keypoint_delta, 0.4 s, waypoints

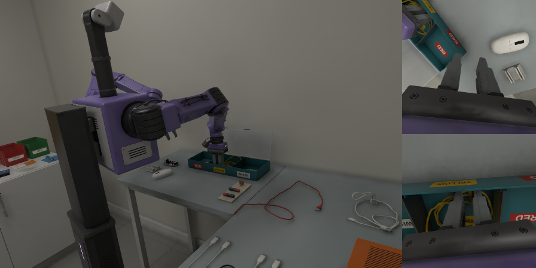R 27 541 1327, -4 100 -7, -85 0 53, 18. L -190 361 1345, 28 96 3, -96 28 -3, 29. Base. Camera 573, -3 26 96, 99 12 0

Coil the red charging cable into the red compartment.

R500488499502501501502501501 L500500500 B500500500
